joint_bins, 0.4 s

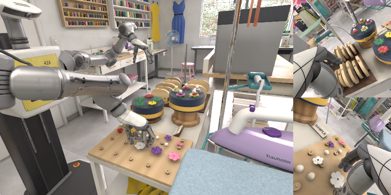R joints 93 39 -91 103 -125 65 -93, 595 -1 44, 0 0 -100, 99 15 0, 49, tips 13 18 134, 26 84 136, 7 83 135, -11 43 71. L joints -10 78 50 114 -94 96 -168, 402 502 270, 0 0 -100, -100 0 0, 104, tips 9 10 133, 25 -112 135, 6 -113 135, -11 -113 131. Torso joints 581. Base. Camera 831 -468 452, -36 85 -38, 93 37 -5

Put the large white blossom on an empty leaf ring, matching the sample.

125 126 126 127 123 127 130 121 128 128 128 128 128 128 128 128 128 128 128 128 128 128 128 128 128 128 128 255 128 128 128 128 128 128 128 128 128 128 128 128 128 128 128 128
